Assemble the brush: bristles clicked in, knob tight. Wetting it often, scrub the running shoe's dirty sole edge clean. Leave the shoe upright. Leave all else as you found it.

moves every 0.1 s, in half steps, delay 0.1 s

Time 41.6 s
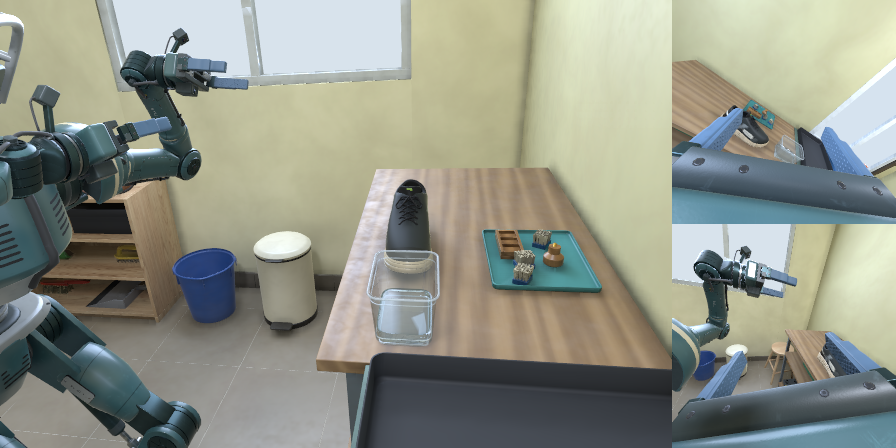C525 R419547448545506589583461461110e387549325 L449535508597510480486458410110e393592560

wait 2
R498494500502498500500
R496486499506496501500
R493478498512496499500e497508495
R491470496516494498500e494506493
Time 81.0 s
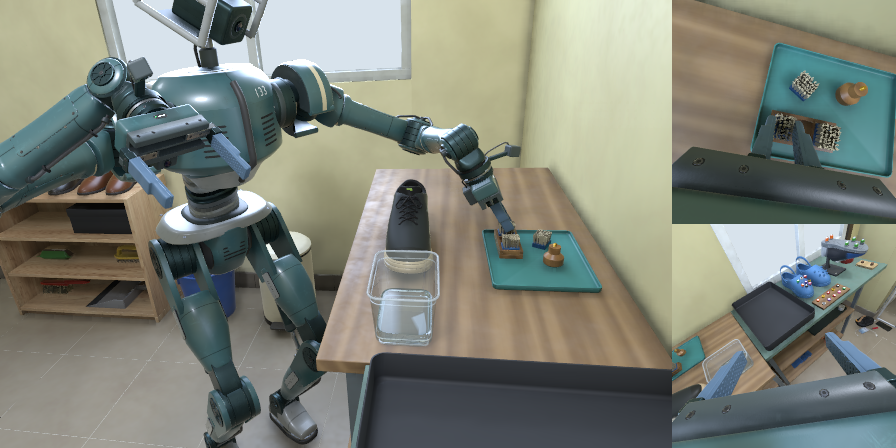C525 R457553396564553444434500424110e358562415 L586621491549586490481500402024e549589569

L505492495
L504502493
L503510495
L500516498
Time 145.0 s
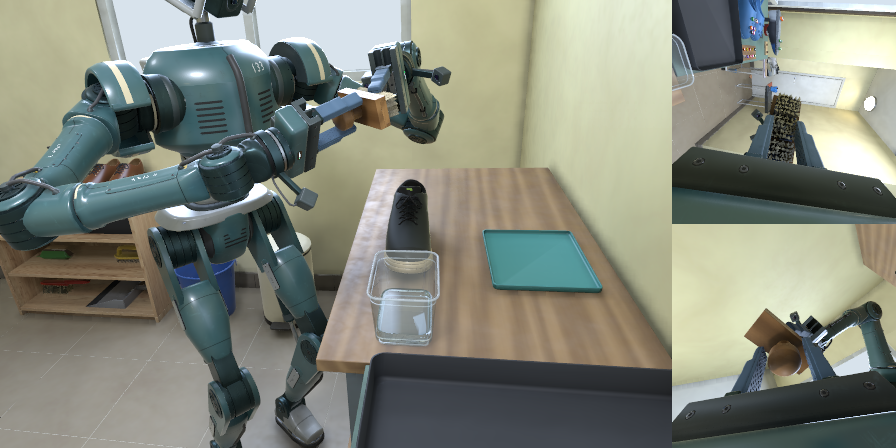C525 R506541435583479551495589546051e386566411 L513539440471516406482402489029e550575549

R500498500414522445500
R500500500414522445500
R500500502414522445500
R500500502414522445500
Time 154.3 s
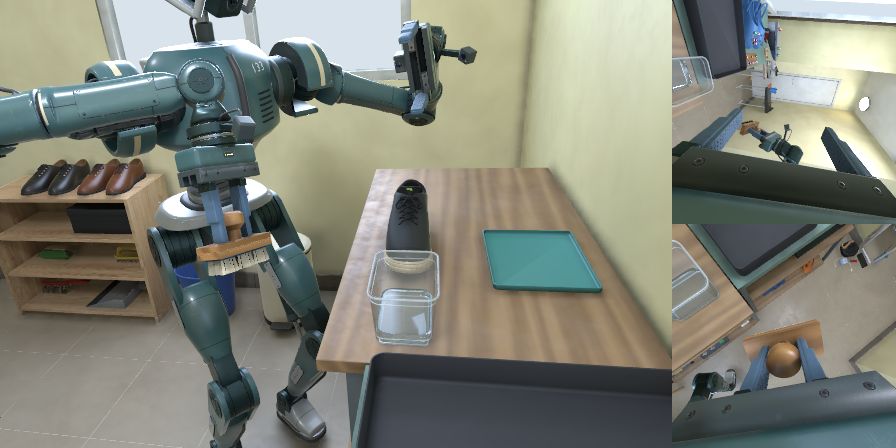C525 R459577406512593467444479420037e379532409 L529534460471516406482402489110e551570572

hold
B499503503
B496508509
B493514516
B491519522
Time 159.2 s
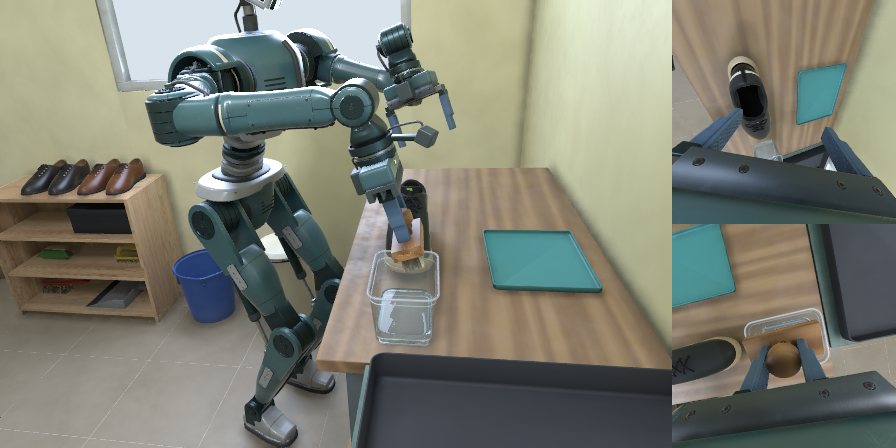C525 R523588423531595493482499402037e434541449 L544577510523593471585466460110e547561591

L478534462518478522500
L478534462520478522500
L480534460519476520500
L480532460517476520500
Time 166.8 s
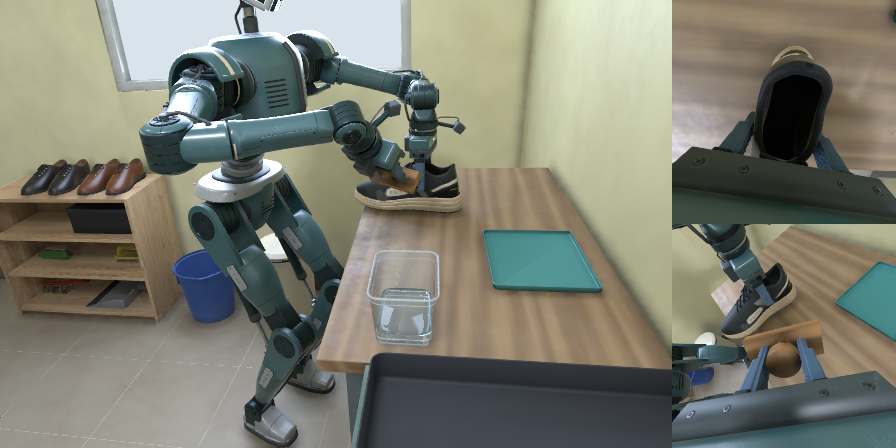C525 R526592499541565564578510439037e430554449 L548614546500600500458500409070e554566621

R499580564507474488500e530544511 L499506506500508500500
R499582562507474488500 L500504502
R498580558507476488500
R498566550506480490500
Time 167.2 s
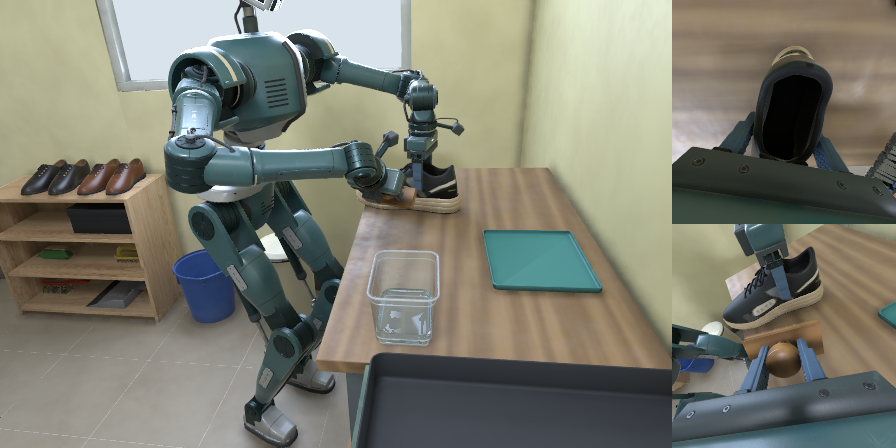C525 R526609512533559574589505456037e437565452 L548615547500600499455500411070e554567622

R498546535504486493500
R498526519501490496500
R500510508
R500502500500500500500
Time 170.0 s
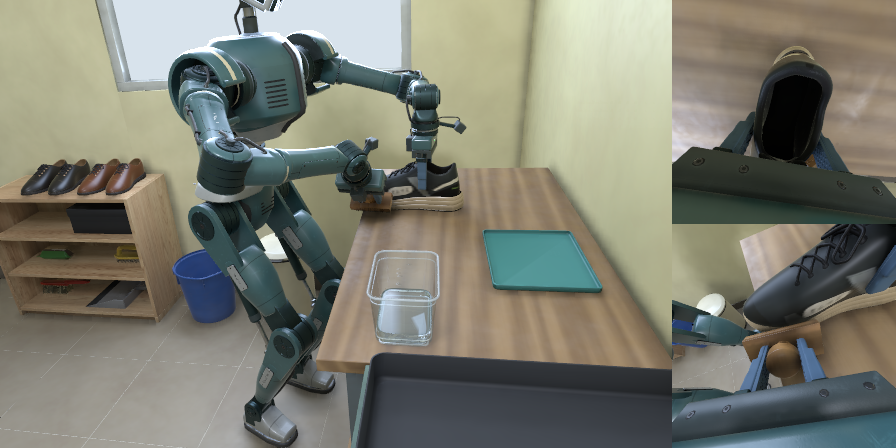C525 R515619540523572566594501466037e448565455 L550615548500600500467500406069e554567624

R549506490
hold
hold
hold
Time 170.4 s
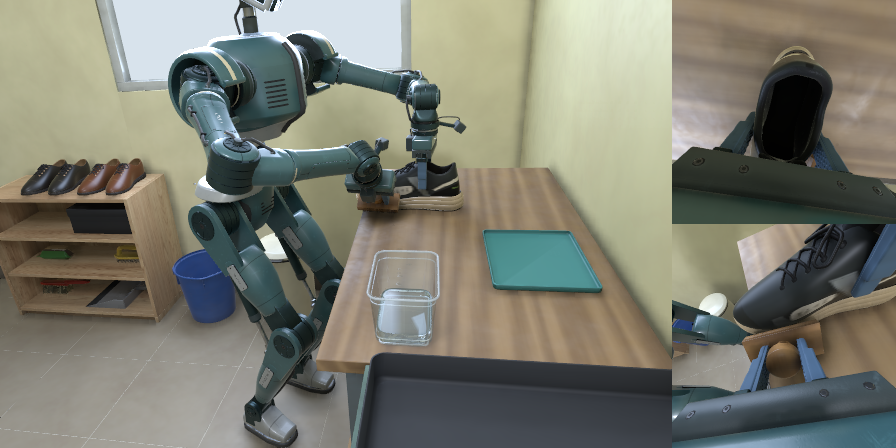C525 R520619538520572567595503469037e451566456 L550615549500600501468501405069e554567623

R547506489 L499504496498492500500
R575506479 L500504498498490500500
R520506497e514496505 L500504498498490500500
R443504518
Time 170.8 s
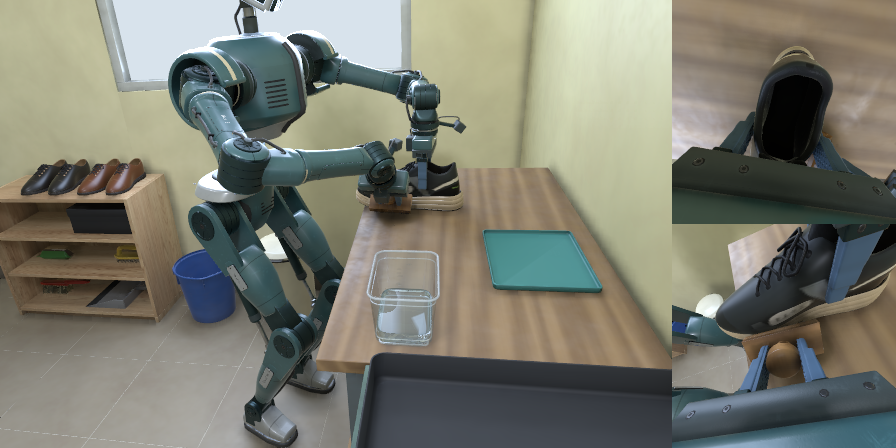C525 R529620535519572567595503469037e456566458 L550615549500600500469500405069e554567624

R403504532 L500504498500490502500
R413506530 L500504498499490502500
R474506511 L500504498498490500500
R543506489 L500504498498488500500
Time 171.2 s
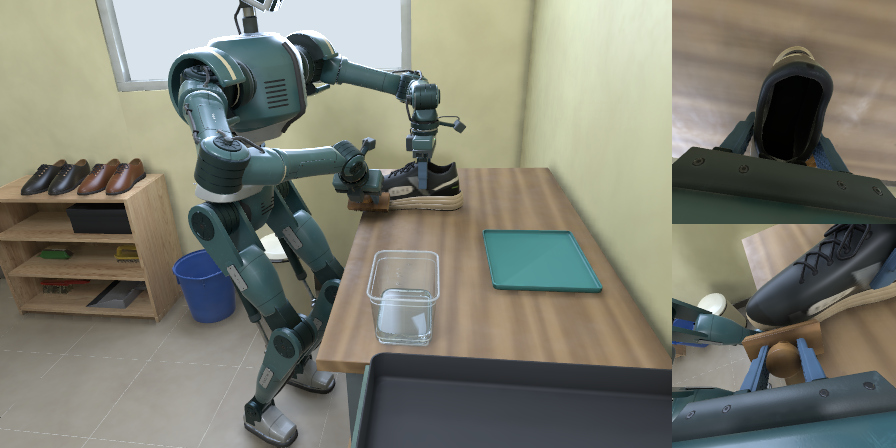C525 R513620540523572566594501466037e447564454 L550615549500600500471500404069e554567624

R589506476502498501500 L501504498
R589506476 L501504498499492502500
R518506498 L501504498499490502500
R443504520500504498500
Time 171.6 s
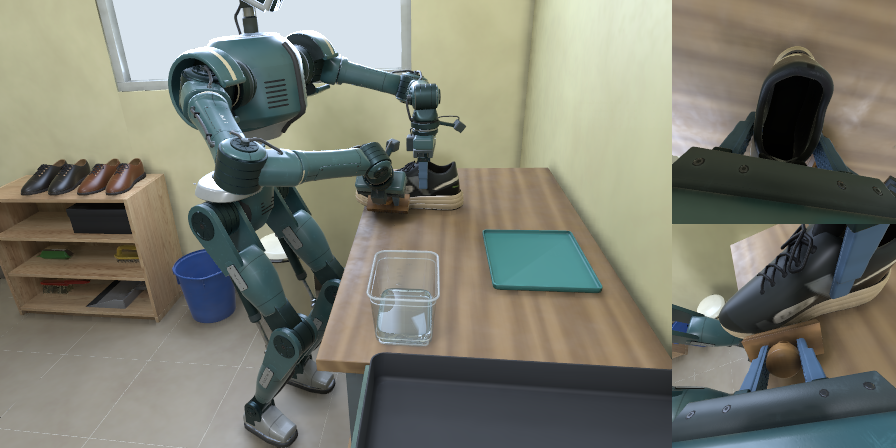C525 R526620535520571567595503468037e454566457 L550615550500600500474500403069e554567625

R403504532502502500500e447490476 L500504498500490500500
R413506530e454492480
R476506510502498501500e491500498 L501504498498490500500
R543506489 L502504500
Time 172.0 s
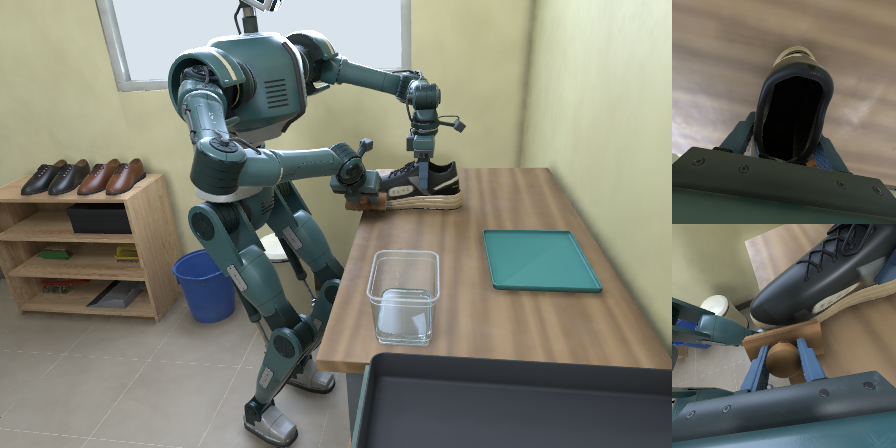C525 R512620540522570567594502467037e445564454 L550615550500600501476501403069e554567625

R589506476 L502504500498490500500
R589506476502500500500
R520506497 L501504498500490500500
R443504518 L500502498
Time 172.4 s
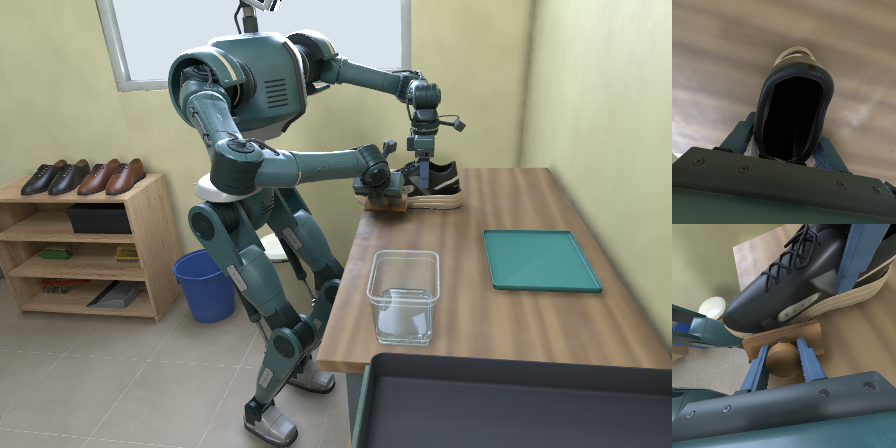C525 R526620535521570569595503469037e453566457 L550615550500600500478500402069e554567626

R402504530 L500502500500490500500
R412504528502500501500 L502504500498490500500
R478504510 L502504500498490500500
R547504489502498501500e531502511 L502502501
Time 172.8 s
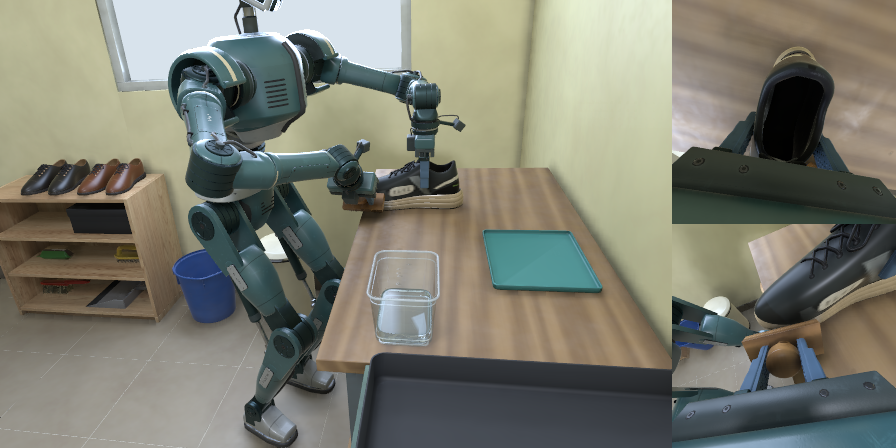C525 R511620539522569569594502467037e443565454 L550615551500600500481500402070e553567626

R591506476 L502502501500490500500
R589504476 L502502501498490500500
R517504496 L502502501498488500500
R445504518501502498500 L502502501500488500500
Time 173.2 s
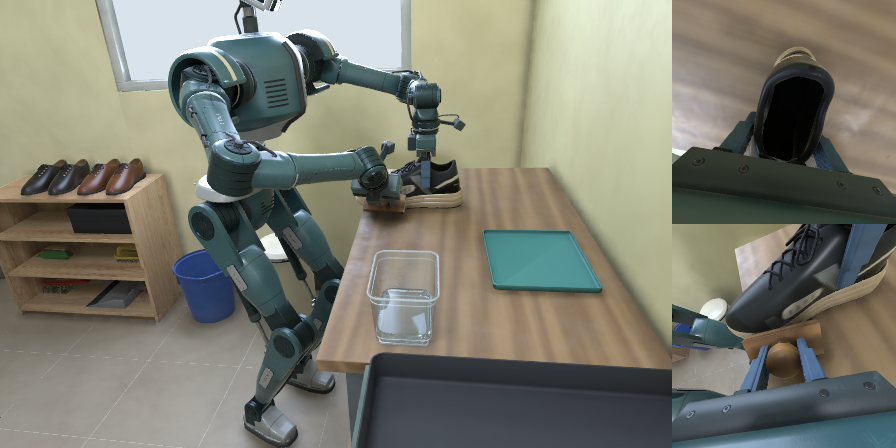C525 R524620535522569569595503468037e451566456 L551615552500600500485500401069e553568627

R404504530 L502502501500488500500
R414504527 L503502503500488500500
R479504507 L503502503500488500500
R546504487503498503500 L505502503500488500500
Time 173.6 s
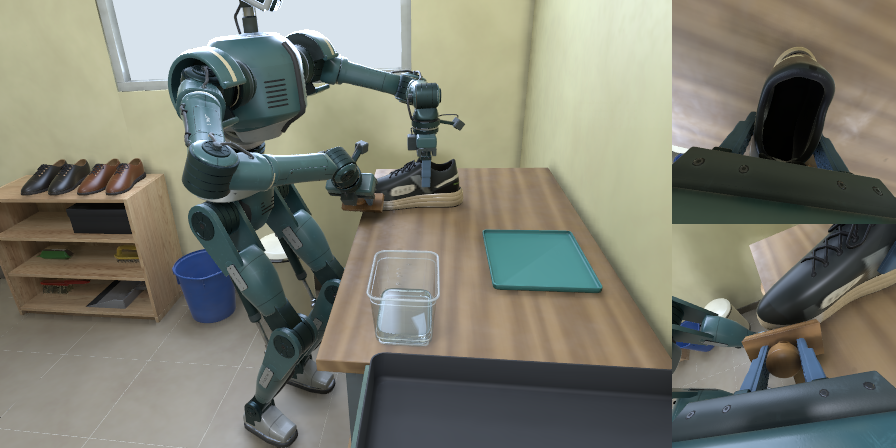C525 R510620539524568570594501467037e442565453 L550615553499600500489500401070e553568628

R590506474 L505502503500490500500
R588504474502500500500e550506519 L503502503500490500500
R519504493 L501502504500490500500
R444500516501502498500 L501502504500490500500
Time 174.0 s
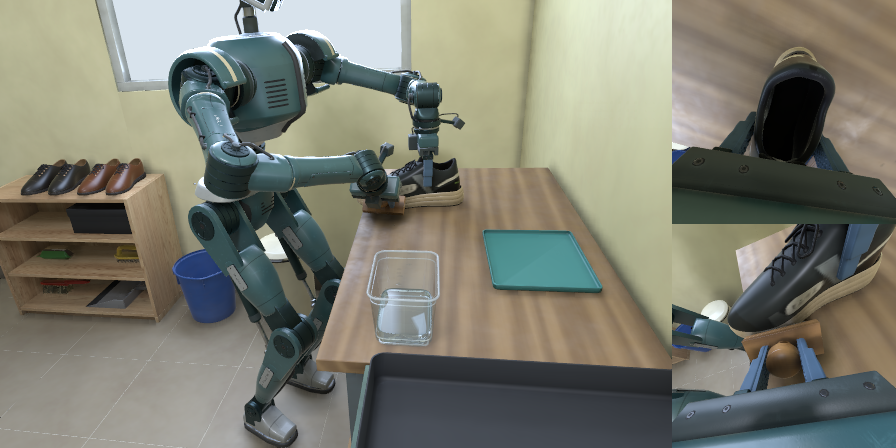C525 R523620534522567571595503468037e450567456 L551615554500600500494500400069e553568629

R406500527 L501502504500490500500
R416500527504500499500 L503502503500490500500
R479502507 L503502503500492500500
R541502490504500501500 L503502503502492500500
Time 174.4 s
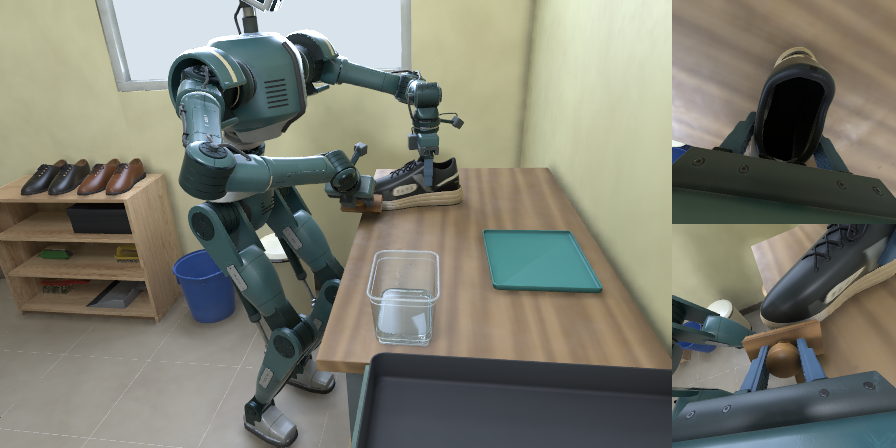C525 R510621538523566571594502467037e441566453 L551615555500600500498500400070e553568630

R549500488 L502502500500494500500
hold
L500502498500496500500
hold
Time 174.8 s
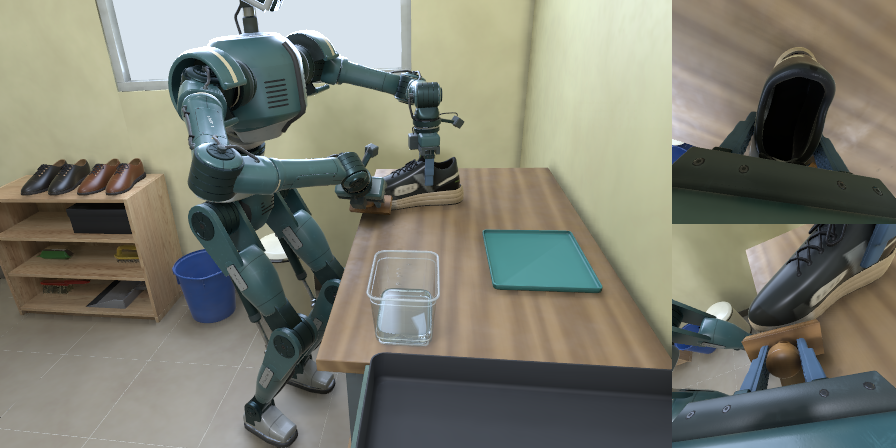C525 R515621537523565572594503467037e444567454 L552615555500600500499500400070e553568630

R510500500 L499502496500498500500
R550500496496500501500 L494502485500512500500
R580500497492500502500 L491502473500524500500
R527500508
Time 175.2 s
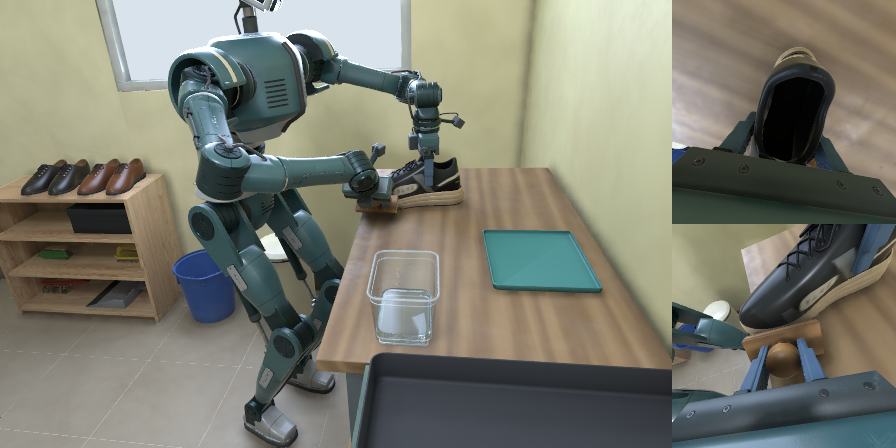C525 R522620536521567571595504468037e447567455 L552615554501600500492500400070e553568629

R450502525e476488487
R405506534e452488479 L491504498499492502500
R413506530502498500500e457494484 L496504501498490500500
R478506510 L500504500498488500500
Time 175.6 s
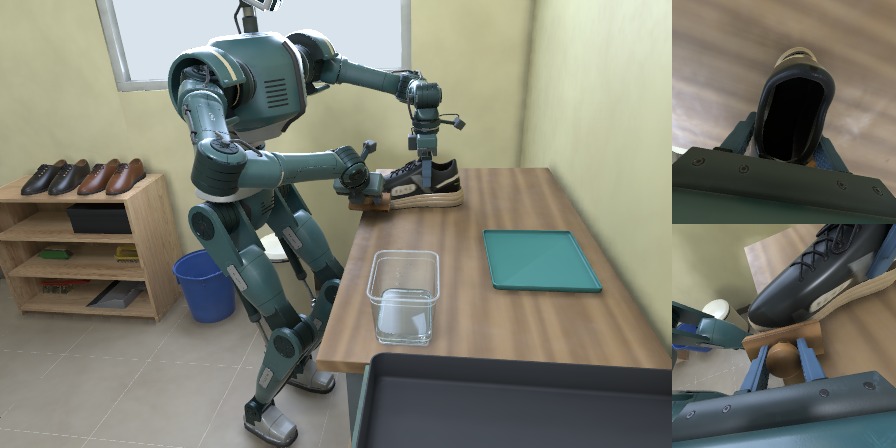C525 R513620539524568570594502466037e446565454 L551615553500600501488501401069e553568627

R539506490 L500502500498488500500
R549504490
R525502500
R509502504501502498500 L497502497
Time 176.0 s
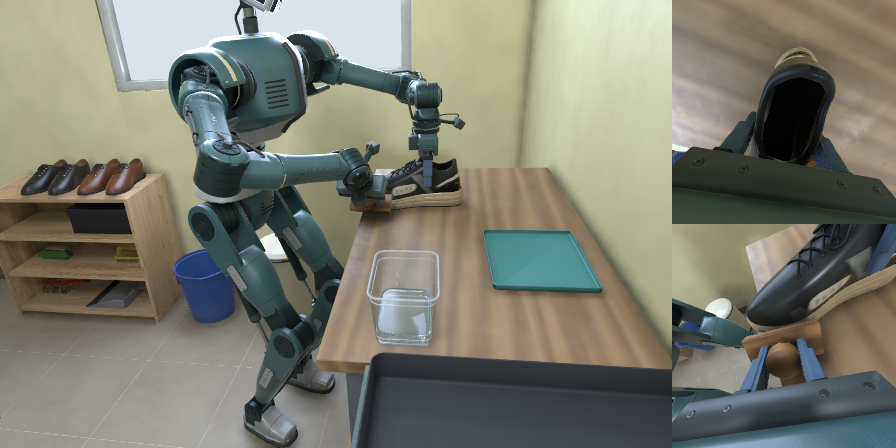C525 R516620538521568570595504469037e447565455 L551615554500600501491501400069e553568629

hold
hold
R544504487 L497502497498492500500
R572504476 L498502499500490500500
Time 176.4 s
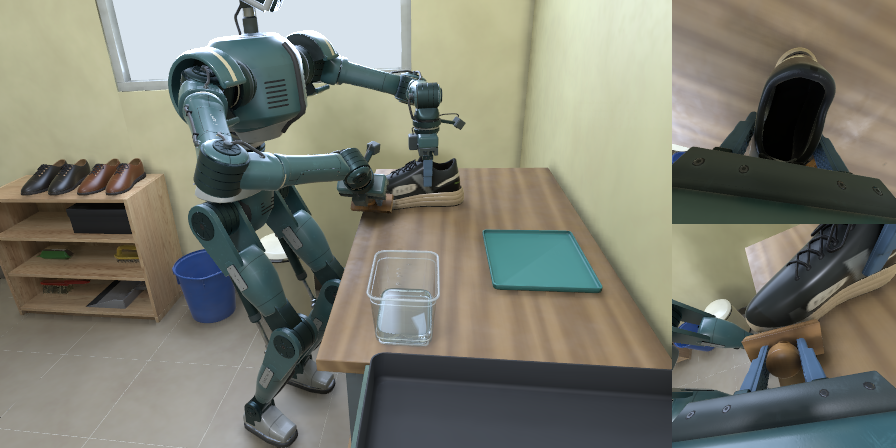C525 R517620538522567571595503468037e447566455 L551615554500600501492501400069e553568629

R520504491502502500500 L500502498498490500500
R446500515 L500502500498490500500
R404502528 L500502502498490499500
R416500527504500499500 L502502501498490500500
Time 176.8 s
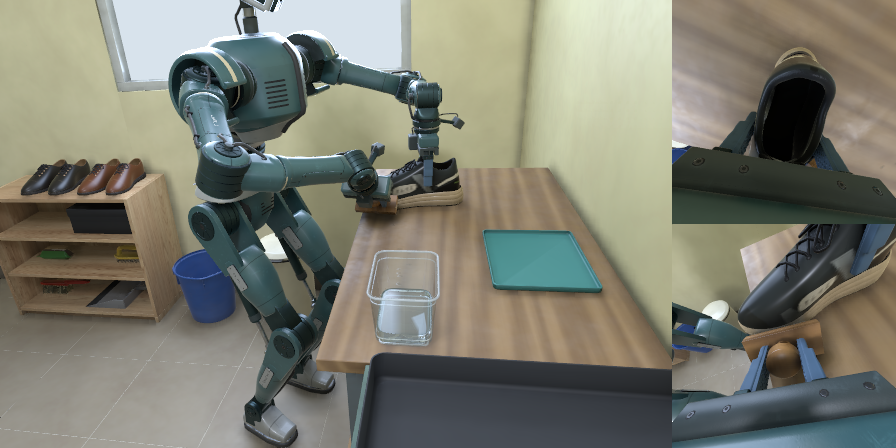C525 R514620538523567571594502467037e444566454 L551615555499600500496500400069e553568630

R479502507 L502502501500490500500
R548502486e527506510 L502502501
R590502474504500499500e552508518 L502502501500492500500
R589500476
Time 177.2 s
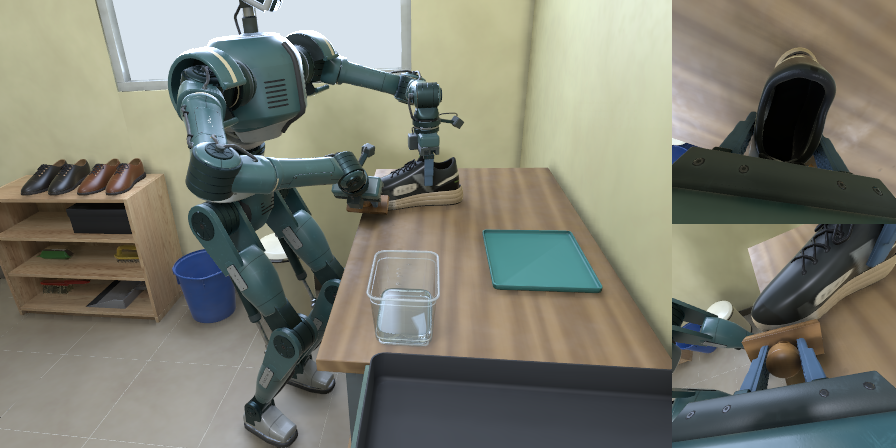C525 R519621536522565572595503468037e446567455 L552615555500600501499501400070e553568630

R519500495 L500502500498494500500
R441500519501502498500
R402502530504502499500 L500502500500494500500
R415500529
